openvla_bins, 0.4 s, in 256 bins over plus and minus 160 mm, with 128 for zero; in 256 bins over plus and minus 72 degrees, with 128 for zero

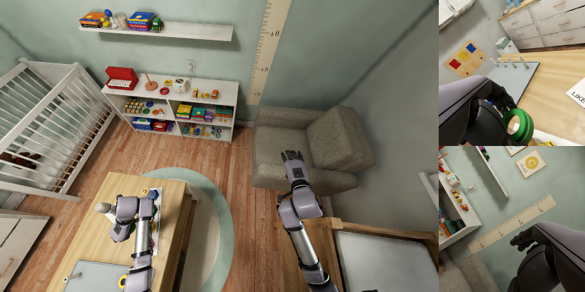R 315 92 677, 30 -3 95, -19 -98 3, 96, tips 15 -12 123, 26 105 124, 5 106 125, -16 106 122, -40 102 103. L -440 397 707, 0 49 87, 61 -69 39, 47, tips 15 -15 124, 23 -77 125, 5 -77 125, -12 -43 56, -28 -40 51. Base. Camera 1800, 0 -49 -87

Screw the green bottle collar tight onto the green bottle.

128 128 128 128 128 128 255 128 128 128 128 128 128 128 128 128 128 128 128 128 128 128 137 77 161 128 128 128 87 128 128 128 128 128 128 128 128 128 128 128 128 128 128 128 128 128 128
